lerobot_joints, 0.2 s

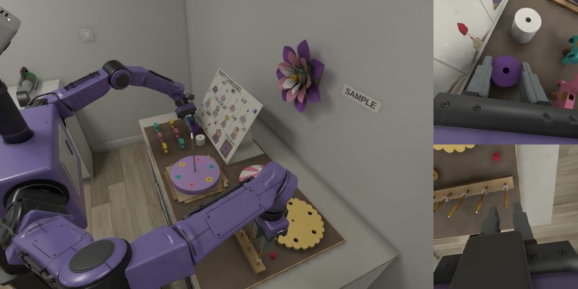R joints 135 59 41 83 -36 -102 48, 536 -436 169, 0 0 -100, -5 -100 0, 24. L joints 110 11 -16 58 84 -86 80, 637 281 43, 14 -68 -72, -98 -20 0, 41. Torso joints 741. Camera 280 -687 755, 35 70 -63, 89 -45 -1
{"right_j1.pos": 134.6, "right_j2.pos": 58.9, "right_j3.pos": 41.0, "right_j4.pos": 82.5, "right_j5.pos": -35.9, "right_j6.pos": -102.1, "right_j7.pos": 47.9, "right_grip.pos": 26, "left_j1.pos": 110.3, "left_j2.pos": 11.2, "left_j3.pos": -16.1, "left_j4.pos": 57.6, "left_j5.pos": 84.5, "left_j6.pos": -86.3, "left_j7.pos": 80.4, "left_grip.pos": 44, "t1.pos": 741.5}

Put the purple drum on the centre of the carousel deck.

{"right_j1.pos": 134.6, "right_j2.pos": 58.9, "right_j3.pos": 41.0, "right_j4.pos": 82.5, "right_j5.pos": -35.9, "right_j6.pos": -102.1, "right_j7.pos": 47.9, "right_grip.pos": 26, "left_j1.pos": 110.8, "left_j2.pos": 11.1, "left_j3.pos": -16.1, "left_j4.pos": 58.1, "left_j5.pos": 84.4, "left_j6.pos": -86.2, "left_j7.pos": 80.4, "left_grip.pos": 33, "t1.pos": 741.5}
